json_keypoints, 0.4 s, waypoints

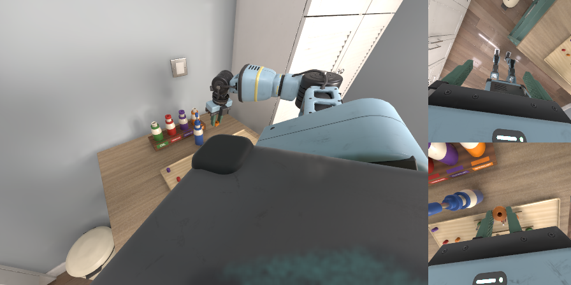R 386 -608 1009, 18 -8 -98, -41 -91 0, 29. L 341 132 1274, 0 0 -100, 0 -100 0, 110. Base. Head -60 42. Camera 90 -73 1422, 37 -64 -67, -87 -50 0
{"right": {"points": [364.5, -598.2, 1126.6, 396.3, -585.5, 1009.1, 376.3, -630.0, 1009.0]}, "left": {"points": [340.7, 131.7, 1394.0, 340.7, 66.6, 1274.0, 340.5, 196.6, 1274.0]}, "base": [0.0, 0.0, 0.000], "head": [-1.049, 0.732]}

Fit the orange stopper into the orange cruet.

{"right": {"points": [473.4, -625.3, 1169.4, 500.6, -626.6, 1052.1, 491.8, -646.1, 1052.2]}, "left": {"points": [340.7, 131.8, 1394.0, 340.7, 66.8, 1274.0, 340.5, 196.8, 1274.0]}, "base": [-0.1, -0.2, 0.000]}
